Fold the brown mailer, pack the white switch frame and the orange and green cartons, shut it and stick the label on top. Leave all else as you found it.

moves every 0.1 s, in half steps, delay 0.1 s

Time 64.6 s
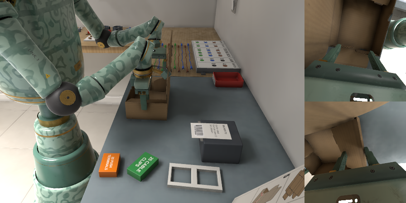C530 R495617445501599512489512401052e444577389 L503610496497594466401500511084e442580545

R498538489487500501500
R497534490489500502490
R499526485491500501493
R497518484494500500490
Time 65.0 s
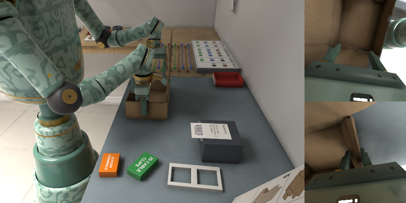C530 R494624443500600502489502401031e444577390 L503610496497594465401500511084e442580545

R498506482496500499493
R499500480497500501493
R501496479
R502494484497500501487
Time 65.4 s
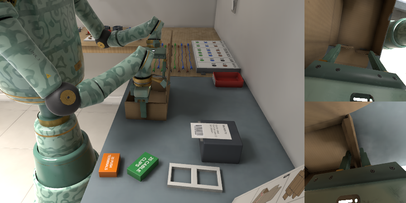C530 R494625441500600501490501401025e443578389 L503610496497594465401500511085e442580545

R502494488
R500496494496502499490 L497516501
R501498496496502499491
R503500499497500501492
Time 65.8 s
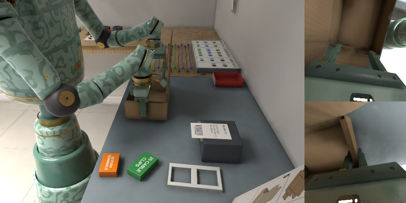C530 R494624439501600501489501401016e443578388 L503611496497594465401501511084e442580545

R502502501497500501492
R503506503497500501493
R502510507500500500495
R502514507500502500495
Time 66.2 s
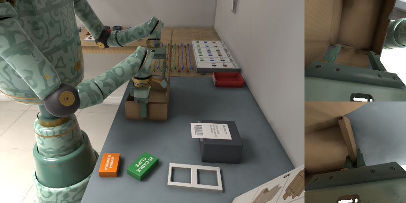C530 R494624439501600500490500401009e443578388 L503611496497594466401501511084e442580545

R502522507500502500495
R502528507
hold
hold
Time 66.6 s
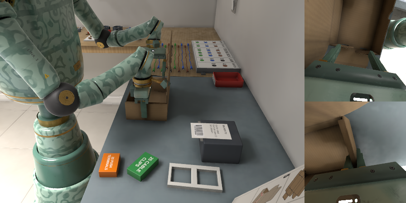C530 R494625439501600499490499400009e443577389 L502611496497594466401501511084e442580545

R499524508
hold
R499522508 L499512504502500501490
R500512506 L500490513500492504500
R500500504 L504466529502480507466
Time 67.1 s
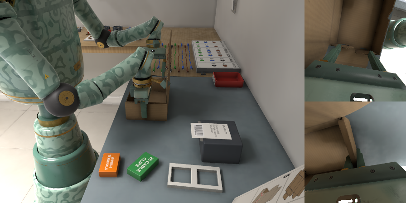C530 R494625439502600499489499401009e443578389 L502611496496594466401500511075e442580545

R501498503 L503466550501462513500
R498498499501500503500 L494484573503446520464e483478556
L492498583502438522500e474482552
L497504582502438522488e474480548
